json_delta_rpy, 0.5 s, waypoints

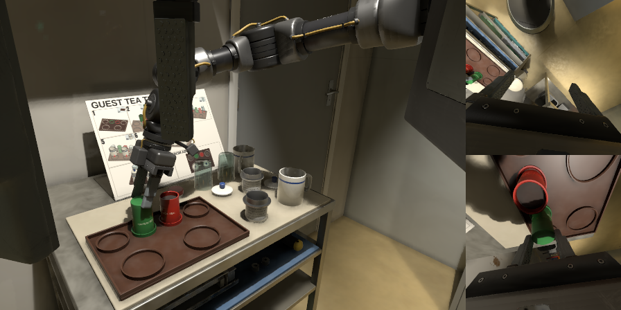R 621 -169 104, 22 28 -93, -80 60 -1, 43. L 368 241 389, 0 0 -100, 0 100 0, 110. Base. Camera 286 361 442, 22 -91 -36, -97 -24 2

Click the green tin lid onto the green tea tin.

{"right": {"position": {"x": 0.1, "y": -1.2, "z": 5.9}, "rotation": {"roll": -0.5, "pitch": 0.5, "yaw": 0.0}, "grip": 0.30}, "left": {"position": {"x": 3.5, "y": -0.7, "z": -0.9}, "rotation": {"roll": 0.0, "pitch": 0.2, "yaw": 0.0}}}
